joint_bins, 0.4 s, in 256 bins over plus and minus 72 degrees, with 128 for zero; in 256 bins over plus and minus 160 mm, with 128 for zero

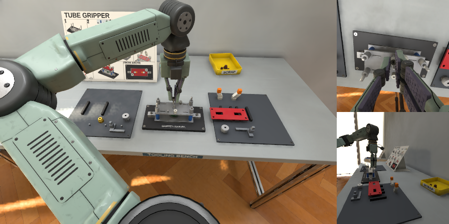R joints -57 110 75 110 66 97 -61, 659 -13 950, 0 0 -100, 9 -100 0, 8. Torso joints 591. Base. Camera 236 1 1320, 68 1 -73, 1 -100 0

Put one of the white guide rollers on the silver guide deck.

128 127 129 129 129 127 128 13 128 128 128 128
